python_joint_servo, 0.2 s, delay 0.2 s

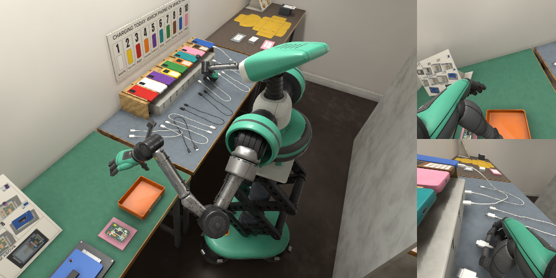R joints 73 56 -80 70 38 -86 146, 579 -534 9, 39 -19 -90, -44 -90 0, 1, tips 18 34 106, 19 58 108, 7 44 68, -10 40 60, -21 40 54. L joints 6 54 33 124 53 -96 36, 436 428 202, 7 -16 -98, -91 -42 0, 96, tips 15 12 123, 21 -106 124, 4 -106 125, -13 -107 122, -28 -104 102. Torso joints 227. Base. Camera -58 876 1014, 27 -64 -72, -89 -45 6
right.servo_j([1.276, 0.977, -1.396, 1.223, 0.655, -1.501, 2.554])
right.gripper.move(0.001)
right.move_thumb(0.018, 0.034, 0.106)
right.move_index(0.019, 0.058, 0.108)
right.move_middle(0.007, 0.044, 0.068)
right.move_ring(-0.010, 0.040, 0.060)
right.move_little(-0.021, 0.040, 0.054)
left.servo_j([0.097, 0.939, 0.572, 2.169, 0.932, -1.676, 0.635])
left.gripper.move(0.096)
left.move_thumb(0.015, 0.012, 0.123)
left.move_index(0.021, -0.106, 0.124)
left.move_middle(0.004, -0.106, 0.125)
left.move_ring(-0.013, -0.107, 0.122)
left.move_little(-0.028, -0.104, 0.102)
torso.move(0.227)
base.move(0.000, 0.000, 0.000)

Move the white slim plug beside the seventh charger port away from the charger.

right.servo_j([1.235, 1.286, -1.440, 1.745, 0.641, -1.502, 2.616])
right.move_thumb(0.019, 0.046, 0.100)
right.move_index(0.021, 0.046, 0.101)
right.move_middle(0.007, 0.044, 0.063)
right.move_ring(-0.010, 0.041, 0.057)
right.move_little(-0.021, 0.041, 0.052)
left.servo_j([0.095, 0.937, 0.571, 2.169, 0.929, -1.674, 0.634])
torso.move(0.228)
